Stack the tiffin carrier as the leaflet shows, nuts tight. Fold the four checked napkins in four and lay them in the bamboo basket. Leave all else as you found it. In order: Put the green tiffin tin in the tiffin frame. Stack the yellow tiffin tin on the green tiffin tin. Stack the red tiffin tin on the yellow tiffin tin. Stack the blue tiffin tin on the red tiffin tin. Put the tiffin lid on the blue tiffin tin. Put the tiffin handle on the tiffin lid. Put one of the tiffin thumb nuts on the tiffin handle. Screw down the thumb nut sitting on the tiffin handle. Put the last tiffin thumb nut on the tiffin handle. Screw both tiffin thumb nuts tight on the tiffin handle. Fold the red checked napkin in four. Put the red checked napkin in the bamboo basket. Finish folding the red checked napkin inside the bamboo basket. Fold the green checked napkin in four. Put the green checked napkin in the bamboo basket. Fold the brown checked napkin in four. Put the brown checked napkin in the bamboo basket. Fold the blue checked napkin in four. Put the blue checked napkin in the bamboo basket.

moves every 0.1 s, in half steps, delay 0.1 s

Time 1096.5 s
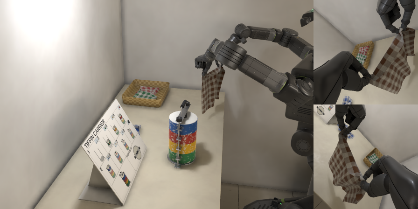C526 R592662706494600500401494491000t515541623i517555624m507545562r490543556l478541551e693629732 L565662672494599512540513409000t509459624i518452625m506455563r490457556l478458551e574602566

R523516465500484500500 L524516461e502498473
R531516468498482499500 L529518464497500497500e502498476
R537518471498482499500 L535520467496500499500
R540520473500482500500 L540522470496500499500
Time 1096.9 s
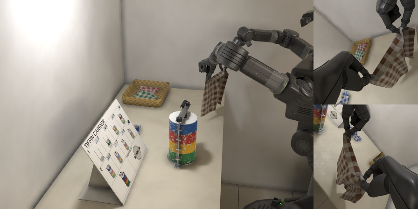C526 R597666700495600499402495481000t515541623i517556624m507545562r490543556l478541551e696631733 L570665665496599510541511409000t509459624i518452625m506455563r490457556l478458551e574601562

R543520476500484500500 L543522473
R536516481500486500500 L536518478
R526512487500490500500 L525512485498500499500
R514506493i503483493 L513508490
